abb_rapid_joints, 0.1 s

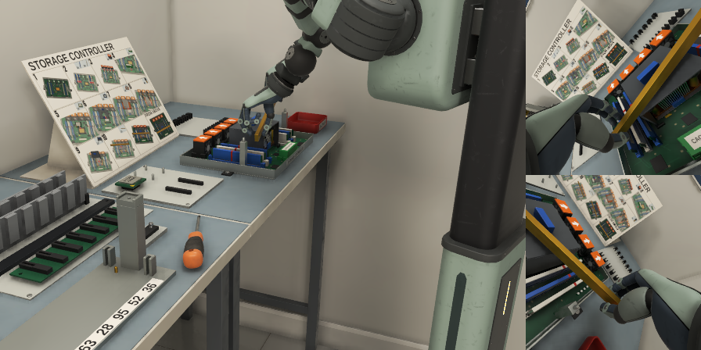R joints 122 -2 -15 93 -32 4 -25, 579 -188 103, 0 0 -100, 87 50 0, 4, tips 13 30 104, 20 48 106, 5 46 105, -8 34 55. L joints 117 -12 48 111 68 11 57, 444 46 83, 0 0 -100, -87 -49 0, 20, tips 13 -23 105, 20 -56 105, 6 -56 105, -8 -34 55. Torso joints 805. Base. Camera -434 1052 481, 61 -71 -36, -75 -66 2
T_ROB_R: MoveAbsJ [122.4,-2.0,-14.9,93.4,-32.2,4.3,-25.1], vmax, fine, tool0;
T_ROB_R: g_MoveTo 4.0;
T_ROB_R: Set_thumb [12.7,30.5,103.9];
T_ROB_R: Set_index [19.6,47.8,105.5];
T_ROB_R: Set_middle [4.8,46.3,104.9];
T_ROB_R: Set_ring [-8.2,34.1,54.6];
T_ROB_L: MoveAbsJ [116.8,-12.3,47.7,110.8,68.1,11.0,57.5], vmax, fine, tool0;
T_ROB_L: g_MoveTo 20.4;
T_ROB_L: Set_thumb [12.7,-22.9,104.6];
T_ROB_L: Set_index [19.9,-56.0,105.3];
T_ROB_L: Set_middle [5.6,-55.7,105.4];
T_ROB_L: Set_ring [-8.2,-33.7,54.7];
Set_torso [804.9];
Set_base [0.0,0.0,0.0];

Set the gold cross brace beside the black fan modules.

T_ROB_R: g_MoveTo 2.8;
T_ROB_R: Set_thumb [12.8,31.2,103.7];
T_ROB_R: Set_index [19.7,47.6,105.3];
T_ROB_R: Set_middle [4.8,46.0,104.7];
T_ROB_R: Set_ring [-8.2,34.1,54.7];
T_ROB_L: MoveAbsJ [116.3,-11.9,47.0,112.2,68.1,12.0,58.9], vmax, fine, tool0;
T_ROB_L: g_MoveTo 20.7;
T_ROB_L: Set_thumb [12.7,-22.4,104.4];
T_ROB_L: Set_index [20.1,-56.9,105.2];
T_ROB_L: Set_middle [5.6,-55.8,105.4];
T_ROB_L: Set_ring [-8.2,-33.8,54.8];
